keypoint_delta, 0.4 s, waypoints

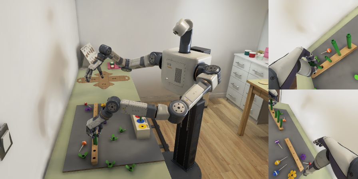R -281 526 1362, 0 100 0, -78 0 -63, 96, tips 15 -12 123, 21 106 124, 4 106 125, -13 107 122, -28 104 102. L -208 672 886, -1 100 -1, 100 1 9, 6, tips 16 -33 124, 24 -53 125, 7 -55 126, -10 -41 59, -22 -40 54. Base. Camera 806, 0 41 91, 100 -1 0

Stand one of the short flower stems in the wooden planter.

R501500500 L567466542495500496507501507t498493498i500500500m499507497r499499499l500499499
